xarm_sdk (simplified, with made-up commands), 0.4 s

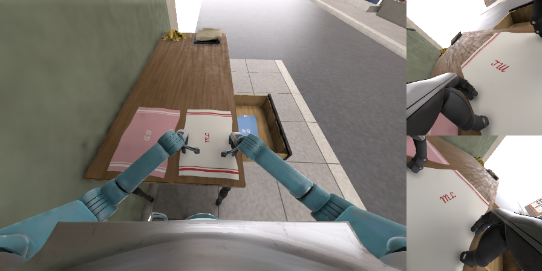R 455 -144 819, 1 0 -100, 100 -1 1, 50, tips 15 14 124, 21 79 126, 4 80 126. L 470 90 819, 1 0 -100, -100 2 -1, 50, tips 15 -14 124, 21 -79 126, 4 -80 125. Base. Head 0 55. Camera 125 0 1400, 57 0 -82, 0 -100 0
right.set_servo_cartesian([455.4, -144.0, 819.4, 179.6, -0.1, 89.4])
right.set_gripper_position(444)
right.move_thumb(15.0, 14.3, 124.2)
right.move_index(21.0, 79.3, 125.5)
right.move_middle(3.9, 79.7, 125.6)
left.set_servo_cartesian([470.4, 90.4, 819.3, -179.7, 0.1, -90.9])
left.set_gripper_position(443)
left.move_thumb(15.3, -14.3, 124.4)
left.move_index(21.3, -79.1, 125.6)
left.move_middle(4.2, -79.6, 125.2)
base.move(0.0, 0.0, 0.0)
head.move(-0.1, 55.0)

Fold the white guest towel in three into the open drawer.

right.set_servo_cartesian([455.3, -144.3, 812.8, 179.6, -0.1, 89.4])
right.move_thumb(15.1, 13.9, 124.2)
right.move_index(21.0, 79.4, 125.5)
right.move_middle(4.0, 79.8, 125.6)
left.set_servo_cartesian([470.4, 90.6, 813.1, -179.7, 0.1, -90.9])
left.set_gripper_position(444)
left.move_thumb(15.5, -13.8, 124.4)
left.move_index(21.3, -79.2, 125.6)
left.move_middle(4.3, -79.7, 125.2)
base.move(-0.1, -0.2, 0.0)
